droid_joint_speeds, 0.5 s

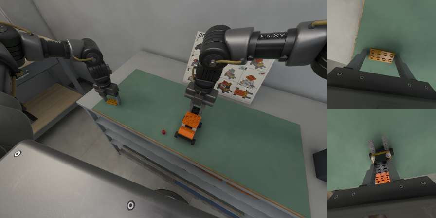R joints 107 -3 -110 89 -69 18 11, 502 8 132, 0 0 -100, -15 -99 0, 30. L joints 103 55 -126 96 -64 5 -49, 493 459 32, 0 0 -100, 2 -100 0, 78. Torso joints 775. Base. Head 19 52. Camera 120 25 584, 59 20 -78, 33 -94 0

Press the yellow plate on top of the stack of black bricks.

[0.03, 0.00, 0.02, 0.02, -0.02, 0.01, 0.01, 0.99, 0.01, 0.01, 0.00, 0.02, 0.00, -0.01, 0.01, 0.63, 0.000, 0.000, 0.000, 0.000, 0.00, 0.00]
